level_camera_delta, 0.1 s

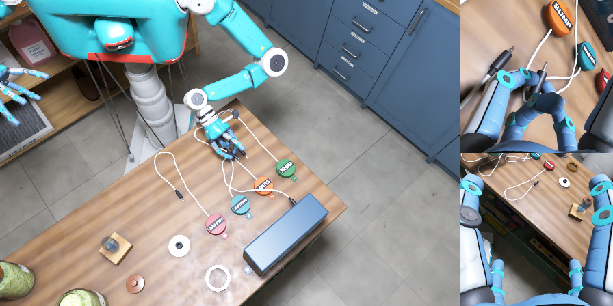R -540 757 541, 79 54 -30, -55 39 -74, 126, tips 0 -73 123, 72 0 123, 0 72 123, -72 0 123. L -4 1046 522, 56 56 -61, 40 -83 -39, 66, tips 0 97 106, 5 0 121, 0 17 79, -14 0 126. Base. Camera 1086, -1 90 45, 100 1 0

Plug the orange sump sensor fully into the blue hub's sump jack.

L501498498500501500501t500501500i489500493m500500500r513500494 B500500500
